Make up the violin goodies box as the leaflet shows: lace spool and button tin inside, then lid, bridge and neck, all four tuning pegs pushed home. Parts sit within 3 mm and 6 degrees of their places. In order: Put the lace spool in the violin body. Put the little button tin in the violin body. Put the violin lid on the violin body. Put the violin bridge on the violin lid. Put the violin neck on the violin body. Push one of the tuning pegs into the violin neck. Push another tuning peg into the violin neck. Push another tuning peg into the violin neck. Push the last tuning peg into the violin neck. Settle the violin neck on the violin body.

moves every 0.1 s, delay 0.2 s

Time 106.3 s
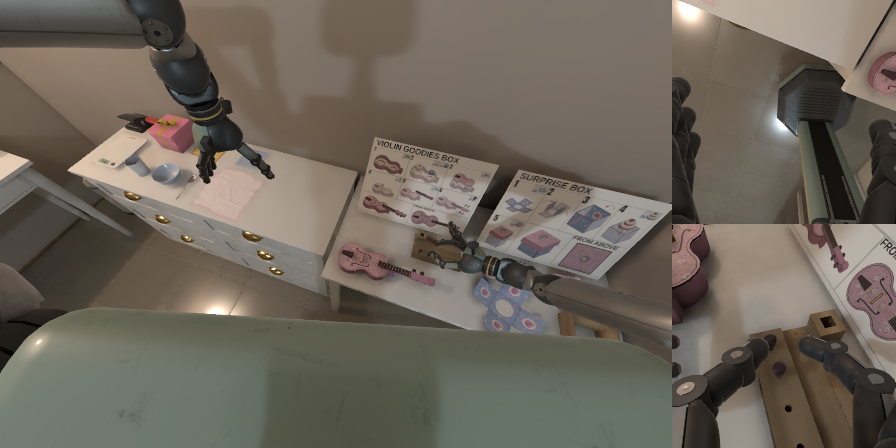C559 R591676330431547555556486582021t500479645i523602629m500519647r477600631e642577244 L444598345500600500600500494126t500576645i523426647m500426647r477426647e391506296

R499499499
R498499499
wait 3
R499508499
R499518499501501500500
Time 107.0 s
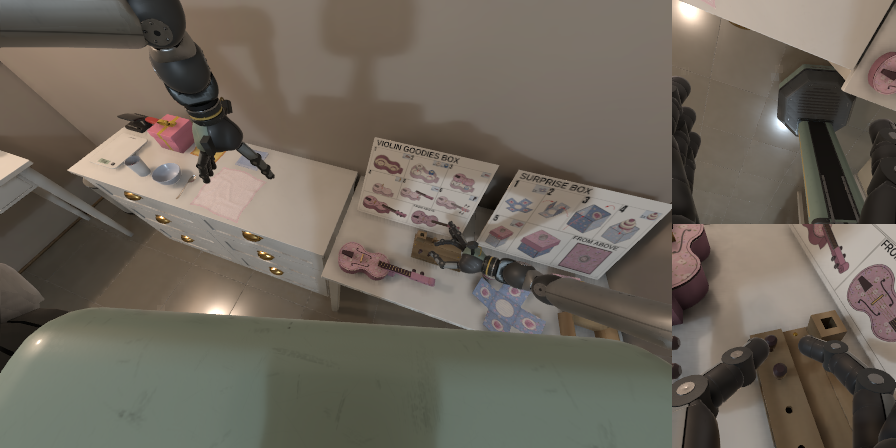C559 R590676330431547555556486582021t500479645i523602629m500519647r477600631e642576244 L444598345500600501600500494126t500576645i523426647m500426647r477426647e391506296

R499521499
R500518499
R499512500500500500500
R499509499
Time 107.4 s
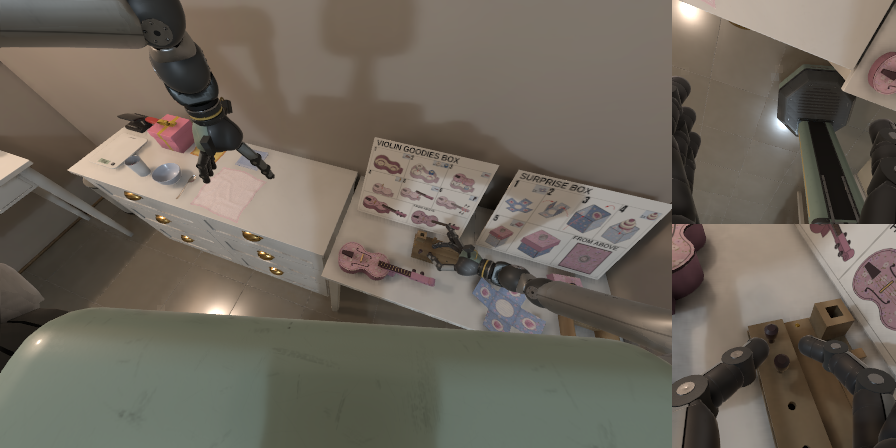C559 R590681330431546556556486581021t500479645i523602629m500519647r477600631e640582246 L444598345500600501600500494126t500576645i523426647m500426647r477426647e391506296

R500505499
hold
R499499499
hold
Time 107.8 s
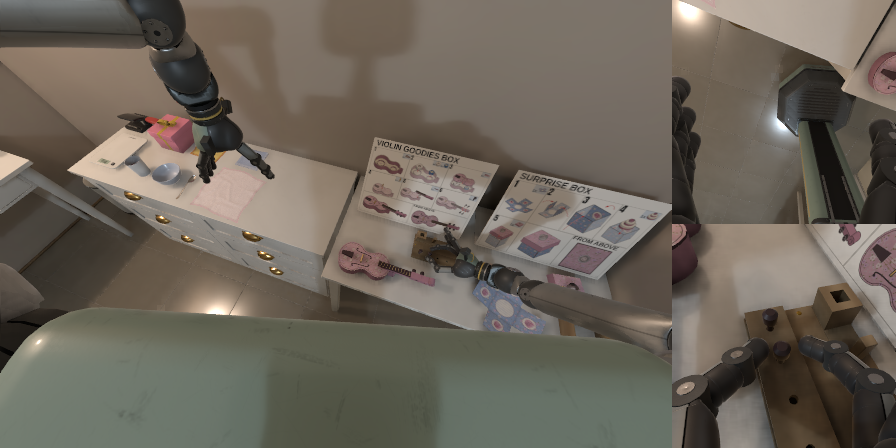C559 R591687330431546556556486581021t500479645i523602629m500519647r477600631e638585247 L444598345500600501600500494126t500576645i523426647m500426647r477426647e391506296

Rt500502500m500498500r500503498
R499499499t500505500m500495500
Rt500505500m500495500
Rt500505500m500495500
Rt500501500m500499500
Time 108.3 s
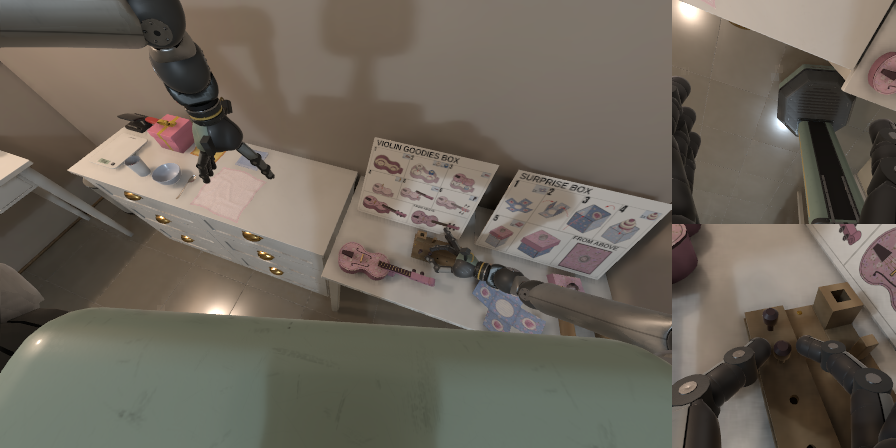C559 R590687330431546556557486581018t500481645i523602629m500517647r477601630e638585247 L444598345500600501600500494126t500576645i523426647m500426647r477426647e391506296

Rt500505498i500499501m500493497r500499501
Rt500509496i500496504m500486494r500494505
Rt500513494i500494505m500481491
Rt500512495i500493505r500494505
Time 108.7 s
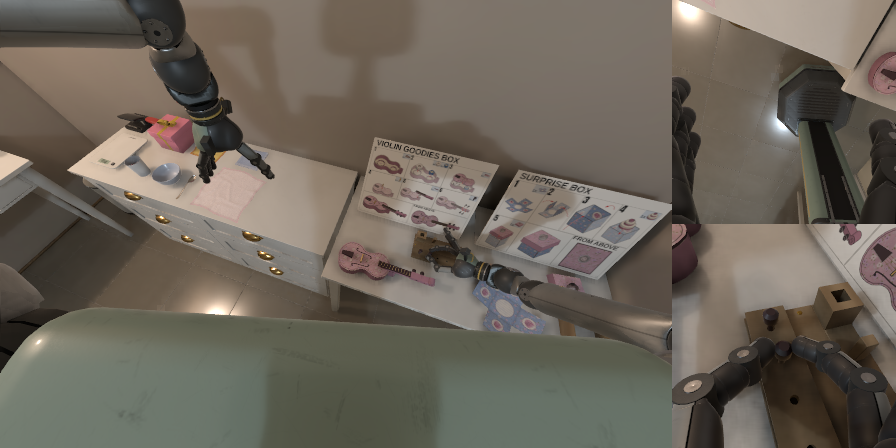C559 R590687330431546556557486581010t500485645i523602630m500513646r477602630e638585247 L444598345500600501600500494126t500576645i523426647m500426647r477426647e391506296

Ri500494505r500494505
Ri500493505r500493505
Ri500493504m500483493r500493505
Ri500494504r500493504
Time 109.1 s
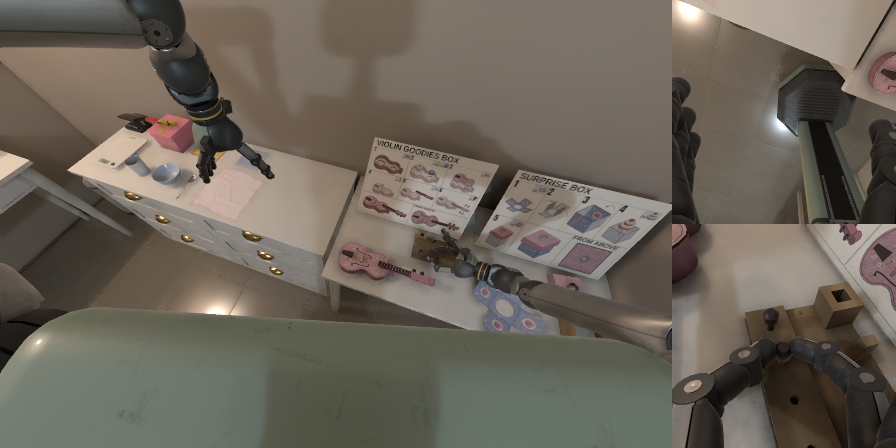C559 R590687330431546556556486581008t500486644i523595635m500511646r477596635e638585247 L444598345500600501600500494126t500576645i523426647m500426647r477426647e391506296

R499497499i500493504r500493504
R499490499i500493504r500494503
R500482499501500499500r500494503
R498477497504498494500i500496502r500494503
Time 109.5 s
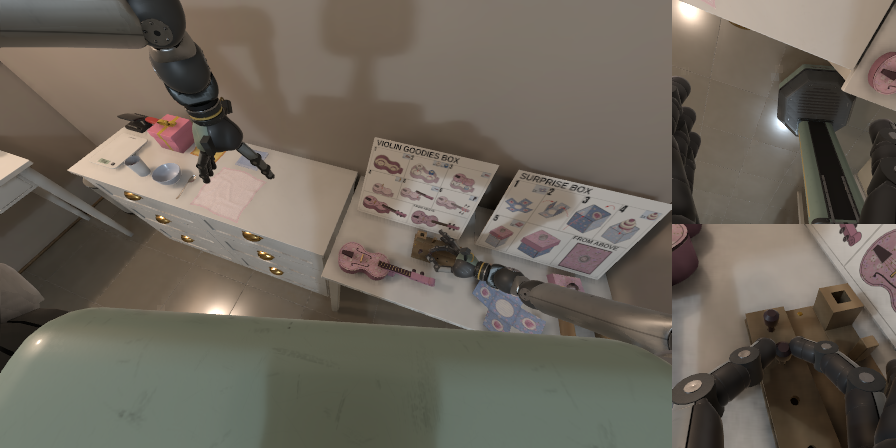C559 R590686330431546556556486581008t500486644i523586641m500511646r477586641e638585247 L444598345500600501600500494126t500576645i523426647m500426647r477426647e391506296

R495476493507495487500i500496502r500495502
R491478487511492479500
R487481482514489473500
R484485479515486469500
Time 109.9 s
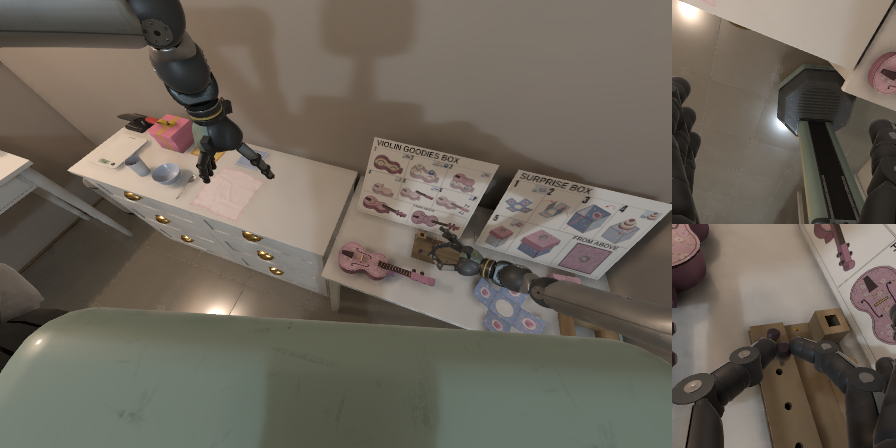C559 R589677328435551557550472582008t500486644i523580644m500511646r477579644e642577244 L444598345500600500600500494126t500576645i523426647m500426647r477426647e391506296

R483489477514484466500
R483492476513482465500
R483495476512479463500
R483497476510478463500
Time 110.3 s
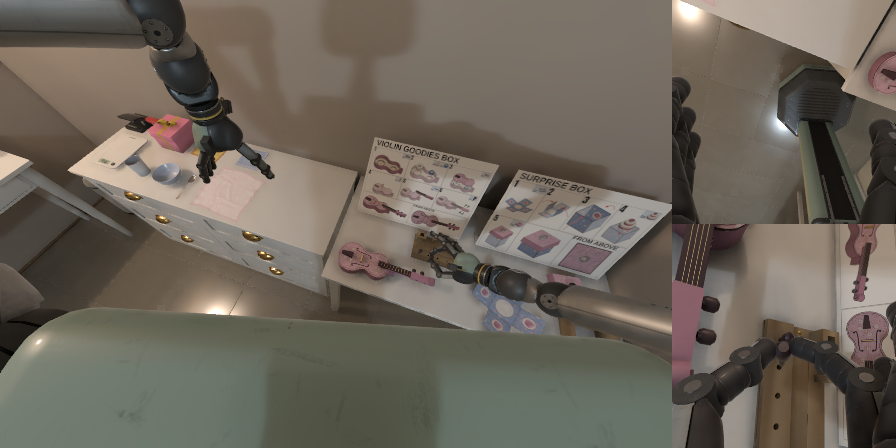C559 R583672319451566557510439579008t500486644i523579645m500511646r477578645e646566239 L444598345500600501600500494126t500576645i523426647m500426647r477426647e391506296

R483497477507477464500
R483497477505476464500
R483498476503475465500e496513511
R483500475500476468500
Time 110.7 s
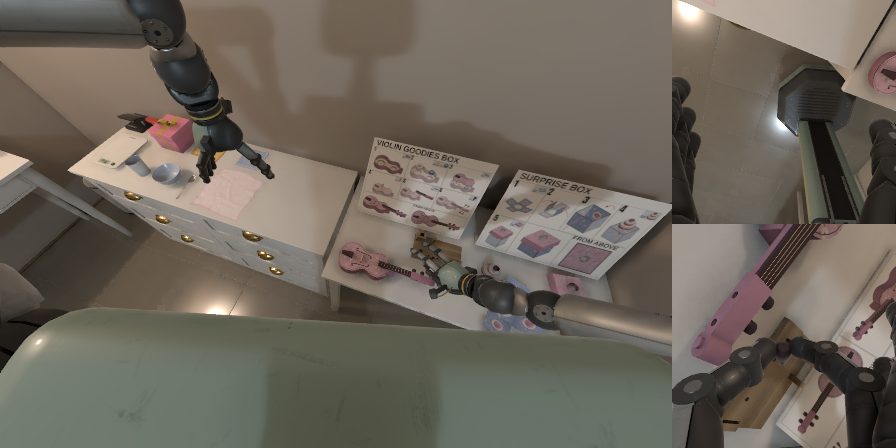C559 R577671310470578555458437565008t500486644i523579645m500511646r477578645e647564237 L444598345500600500600500494126t500576645i523426647m500426647r477426647e391506296

R483500477499477471500
R484502477498481475500
R486503480498485481500
R492502487498491489500
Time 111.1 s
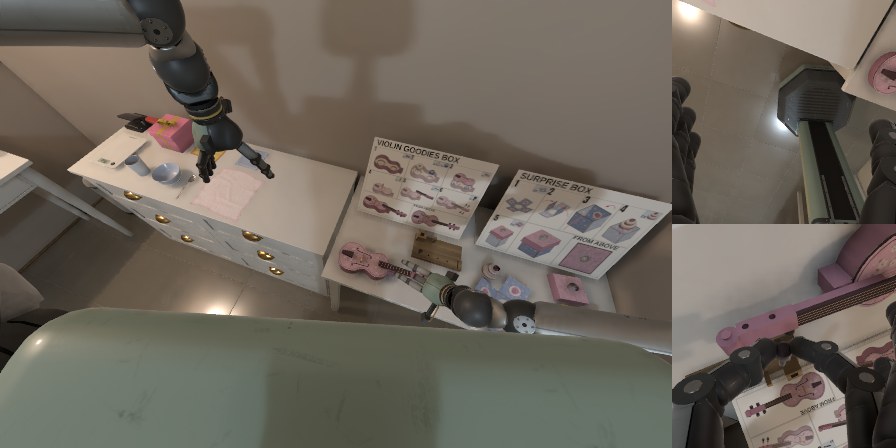C559 R570671300491586550414468540008t500486644i523579645m500511646r477578645e645571242 L444598345500600501600500494126t500576645i523426647m500426647r477426647e392506296

hold
hold
hold
hold
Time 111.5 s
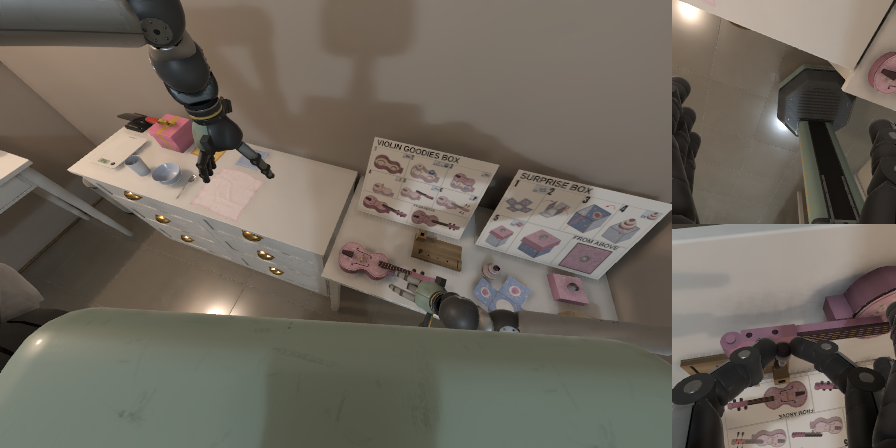C559 R567671295500588547405486527008t500486644i523579645m500511646r477578645e642577244 L444598345500600501600500494126t500576645i523426647m500426647r477426647e392506296

hold
R500500498
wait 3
R500509500500499500500
R501517501
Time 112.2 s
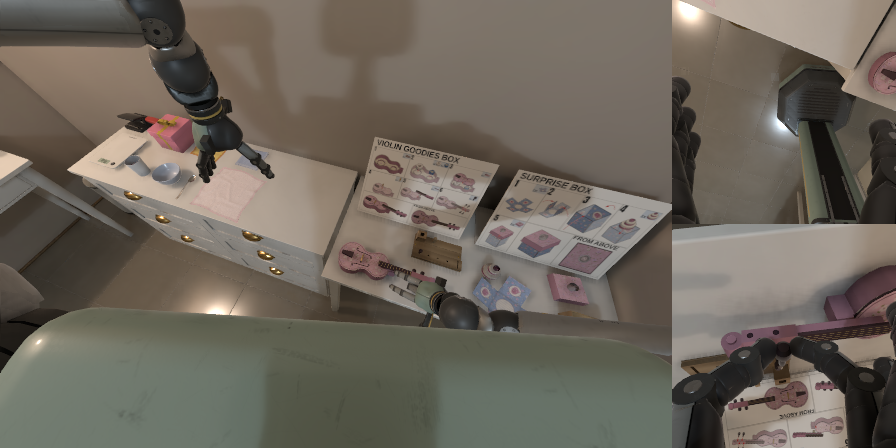C559 R567672295500588547405486527008t500486644i523579645m500511646r477578645e642577244 L444598345500600501600500494126t500576645i523426647m500426647r477426647e392506296

R500519501500498500500
R500517500
R500514499
R500511499
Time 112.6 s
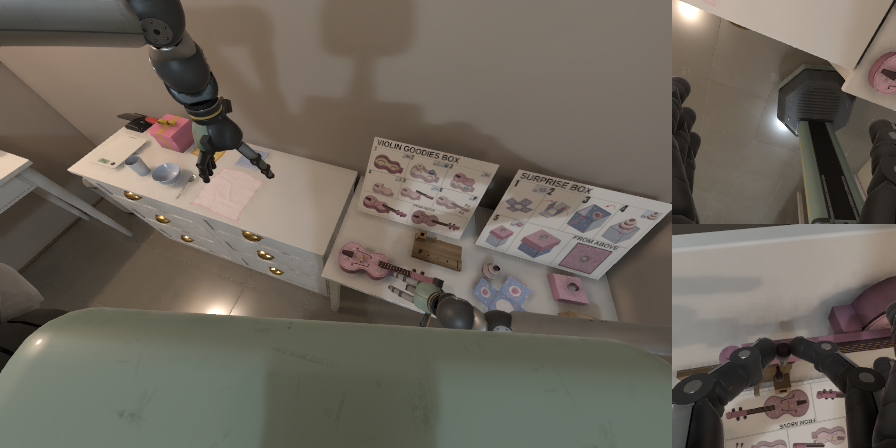C559 R567678296500588547404486526008t500486644i523579645m500511646r477578645e641580245 L444598345500600501600500494126t500576645i523426647m500426647r477426647e392506296

R499506499
hold
hold
hold
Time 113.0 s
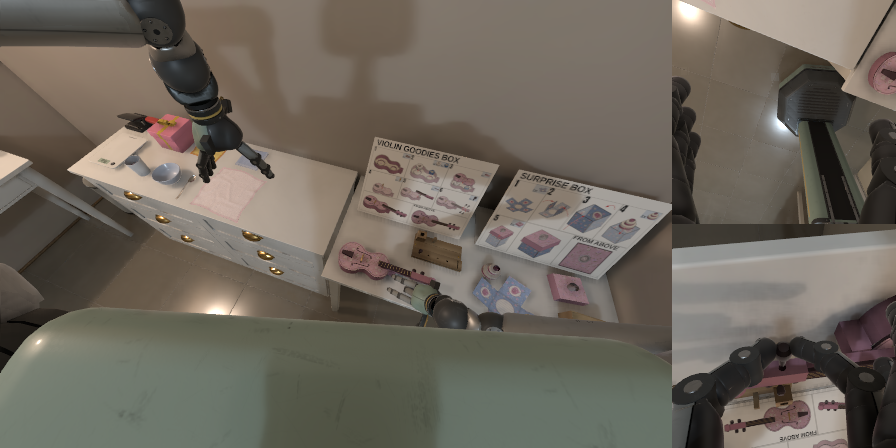C559 R568683296500588547404486525008t500486644i523579645m500511646r477578645e640583246 L444598345500600501600500494126t500576645i523426647m500426647r477426647e392506296

R501500501503497499500
R503500504506496498500
R503500504504497499500
R502499503
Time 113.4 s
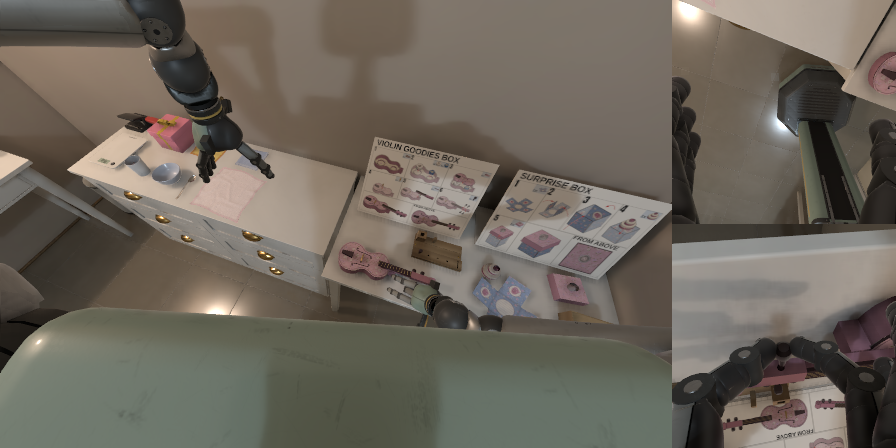C559 R568683296499587549403486522008t500486644i523579645m500511646r477578645e639583245 L444598345500600501600500494126t500576645i523426647m500426647r477426647e392506296

R502499503
R501499502
R501499501
R501499501
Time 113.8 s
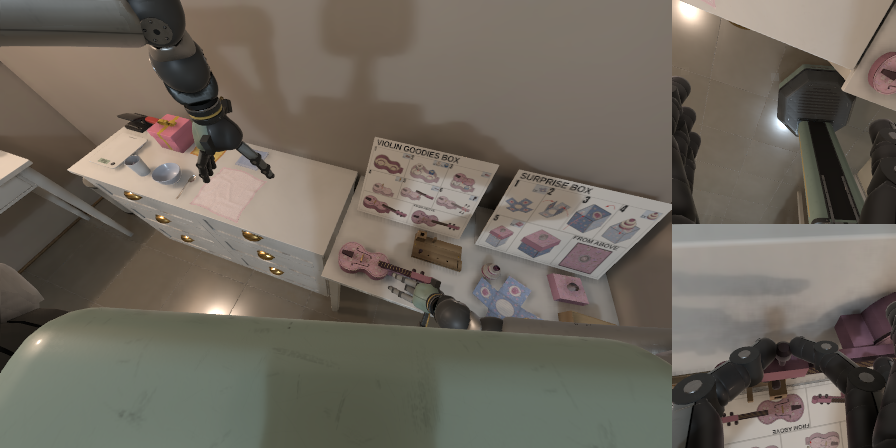C559 R569683298499586551403486520008t500486644i523579645m500511646r477578645e639583245 L444598345500600501600500494126t500576645i523426647m500426647r477426647e392506296

R501499501
R500499501
R499499502
R499499502
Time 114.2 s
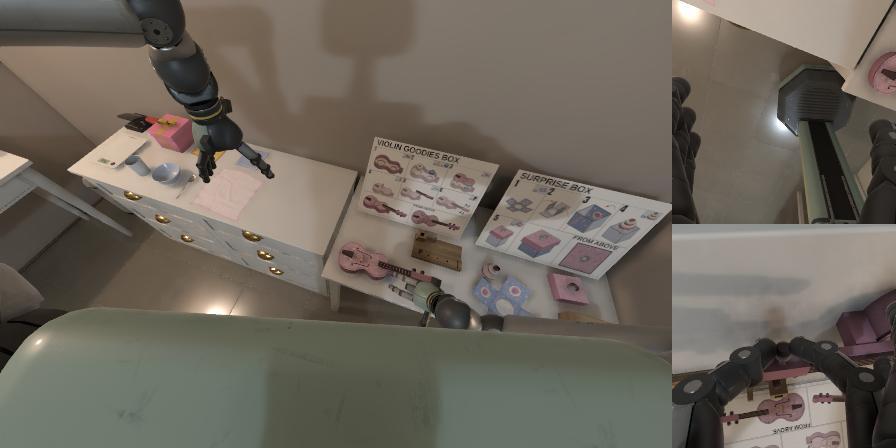C559 R569683299499586552403486520008t500486644i523579645m500511646r477578645e640582245 L444598345500600501600500494126t500576645i523426647m500426647r477426647e392506296

R500500502
R502500502
R502500504
R502499505
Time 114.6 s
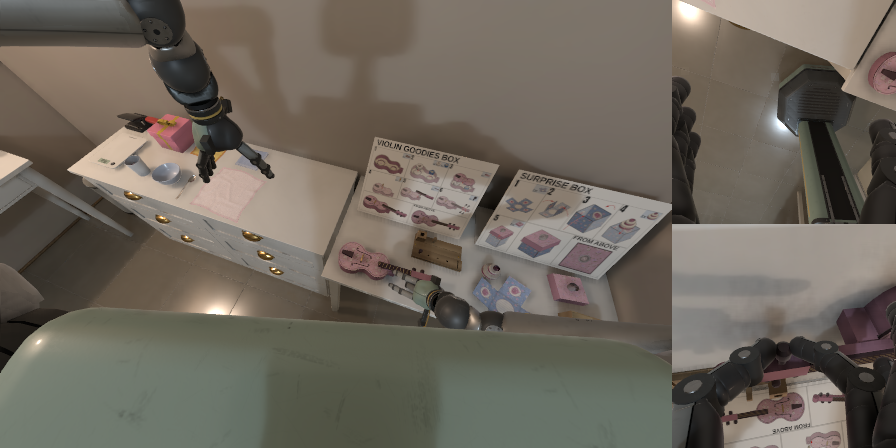C559 R569683301499586552403486520008t500486644i523579645m500511646r477578645e640582246 L444598345500600501600500494126t500576645i523426647m500426647r477426647e392506296

R501499503
hold
hold
hold
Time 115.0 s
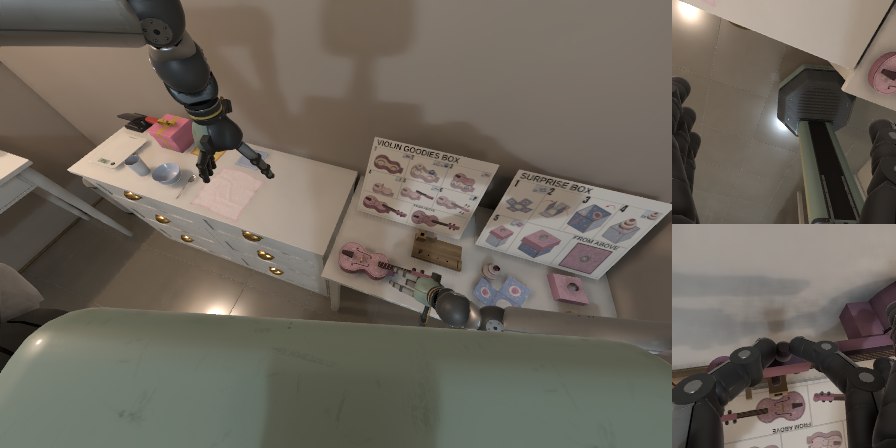C559 R570683303499586552403486520008t500486644i523579645m500511646r477578645e640582246 L444598345500600501600500494126t500576645i523426647m500426647r477426647e392506296

Rt500506498m500491497
Rt500501500m500499500
Rt500499500m500501500
hold
Rt500499499m500500499
Rt500499499m500500499
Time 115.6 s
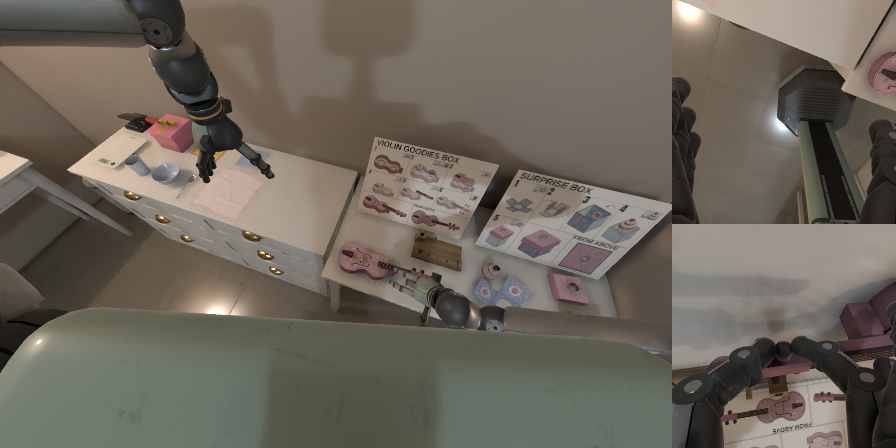C559 R570683303499586551403486520011t500485645i523579645m500513647r477578645e640582246 L444598345500600501600500494126t500576645i523426647m500426647r477426647e392506296

Rt500496500m500503500
Rt500496500m500503500
Rt500497500
Rt500499500m500501500
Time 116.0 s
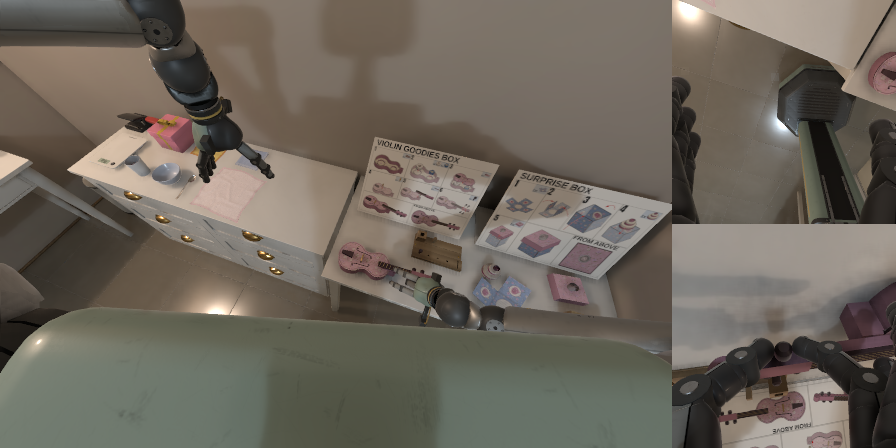C559 R570683302499586551403486520013t500483644i523579645m500514646r477578645e640582246 L444598345500600501600500494126t500576645i523426647m500426647r477426647e392506296

R499499498
R499497496
R499497496i500504498m500501500r500504498
R499498497i500513492r500514492
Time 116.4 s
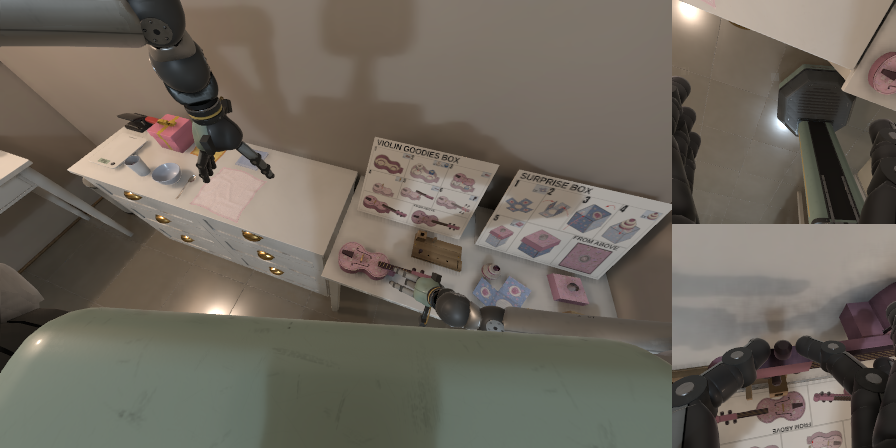C559 R570683302499586551403486520018t500480644i523579645m500516646r477578645e640582246 L444598345500600501600500494126t500576645i523426647m500426647r477426647e392506296

Ri500517490m500502500r500517490
Rt500500501i500515490
Ri500511492r500509494
R500495499t500499501r500507495
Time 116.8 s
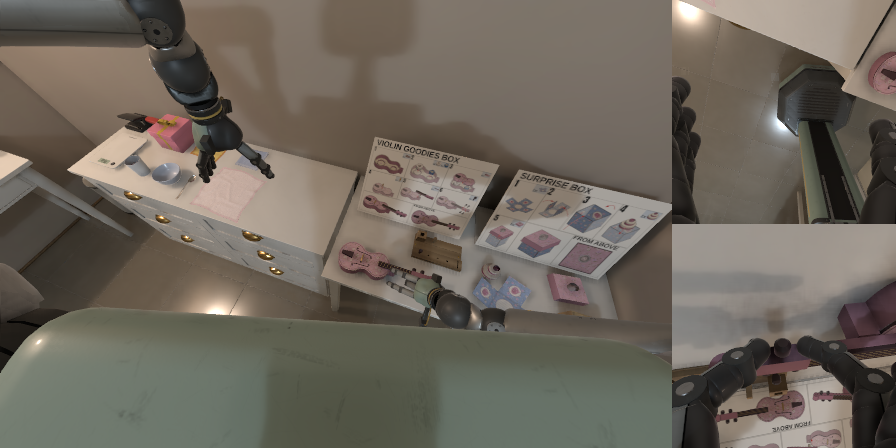C559 R570682301499586551403486520020t500480644i523593637m500518646r477592637e640581246 L444598345500600501600500494126t500576645i523426647m500426647r477426647e392506296

R500486499t500499500r500506495e503491502
R500480500501502502500i500504496r500505496
R500478502501504506500
R503480505501508512500
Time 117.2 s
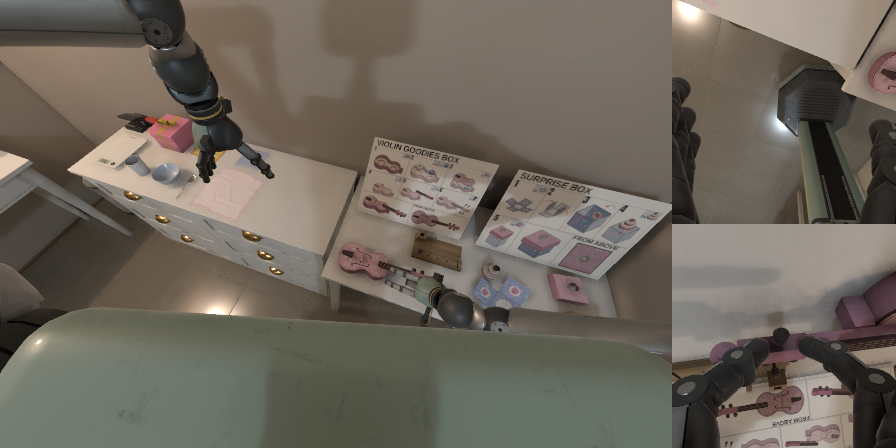C559 R570678302498586552403486520021t500480645i523600631m500518646r477600631e641580246 L444598345500600501600500494126t500576645i523426647m500426647r477426647e392506296

R505482510501513520500i500504496
R507487514499518527500i500504496
R509493519497520532500
R511498522495522535500
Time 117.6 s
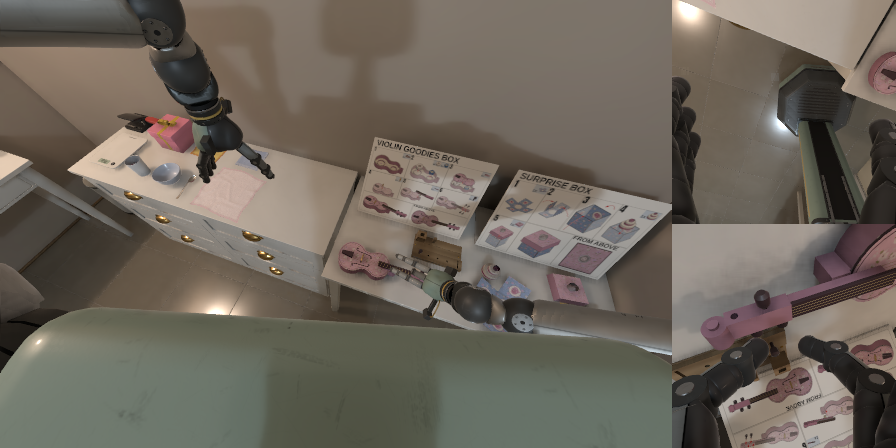C559 R571670305487583554413464535021t500479645i523599632m500518646r477603629e645571242 L444598345500600500600500494126t500576645i523426647m500426647r477426647e392506296

R511501521492521535500
R510502521490520536500
R510504520488520537500
R509505520485518536500
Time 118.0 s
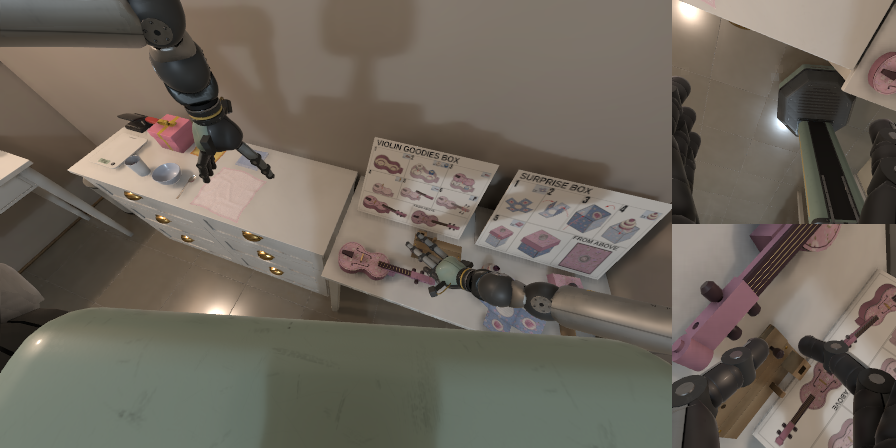C559 R574670313466577554450436559021t500479645i523599632m500519646r477603629e647564239 L444598345500600501600500494126t500576645i523426647m500426647r477426647e391506296

R509506520483517535500
R509506521482515534500
R509507521481513532500e491521518
R508508520482510528500
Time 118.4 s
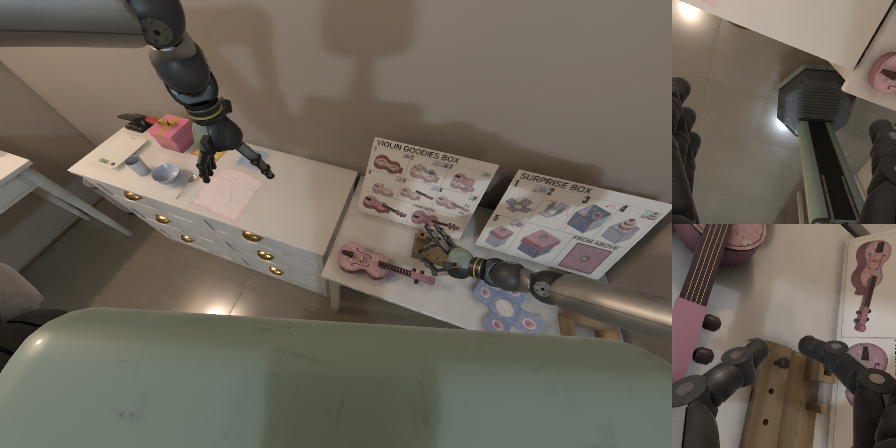C559 R579672324440561551511443582021t500479645i523599632m500519646r477603629e646567241 L444598345500600501600500494126t500576645i523426647m500426647r477426647e391506296

R507508518484507522500
R504506511489505515500
R501502505
hold
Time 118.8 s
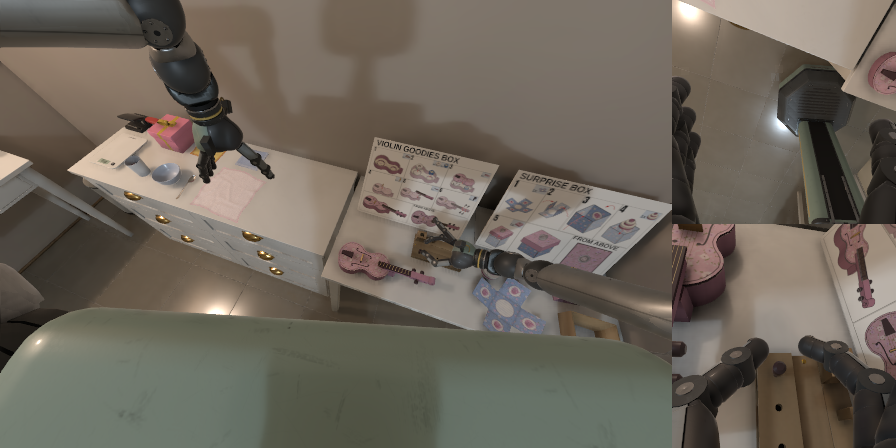C559 R582675332425547546539476589021t500479645i523599632m500519646r477603629e641577248 L444598345500600500600500494126t500576645i523426647m500426647r477426647e391506295

hold
hold
R499509499500500500500
R499519499499500500500
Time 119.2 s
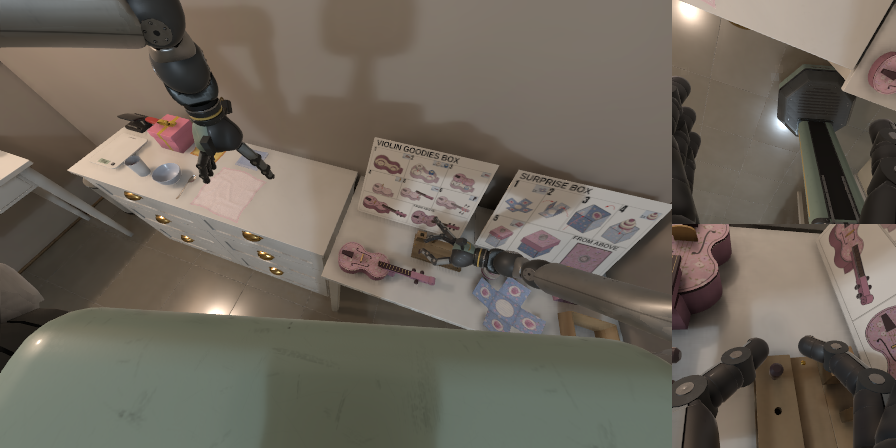C559 R583676333424546546541478589021t500479645i523599632m500519646r477603629e640579250 L444598345500600501600500494126t500576645i523426647m500426647r477426647e391506296

R499521499
R500517499
R499514498
R499509498
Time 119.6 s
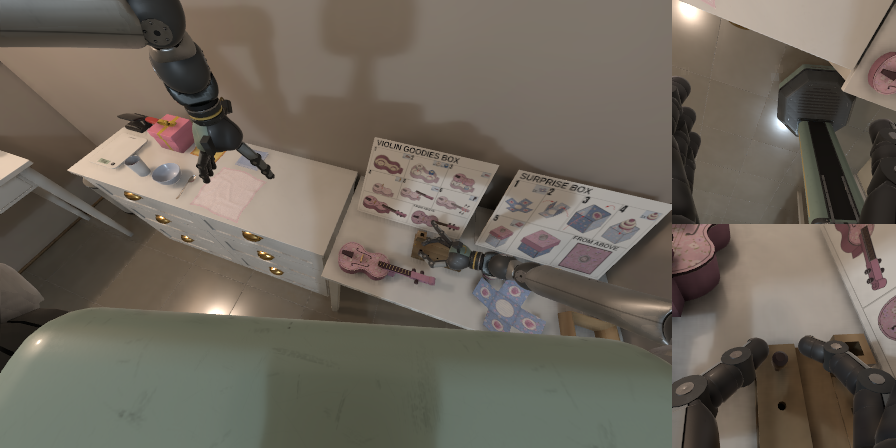C559 R582683333424546545541479589021t500479645i523599632m500519646r477603629e638584251 L444598345500600500600500494126t500576645i523426647m500426647r477426647e391506295

R500504499
hold
hold
hold
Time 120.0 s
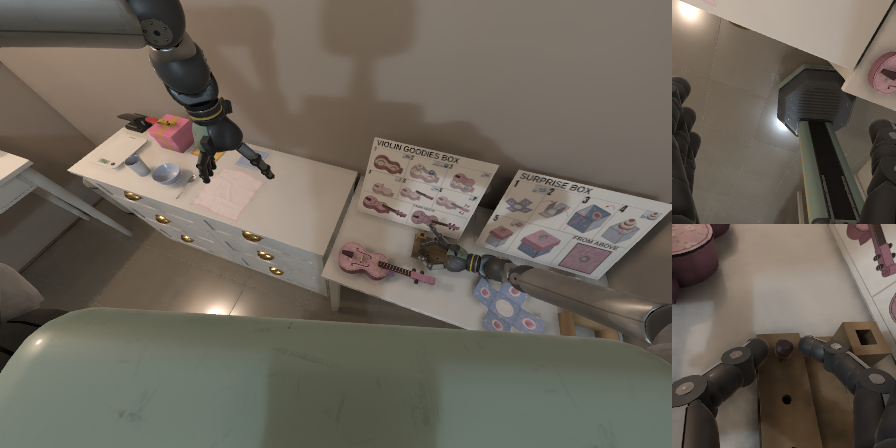C559 R583687333424546546541479589021t500479645i523599632m500519646r477603629e635587252 L444598345500600501600500494126t500576645i523426647m500426647r477426647e391506296

hold
hold
R499498500
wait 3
Rt500503500i500504497m500497500
Rt500505500m500496500
hold
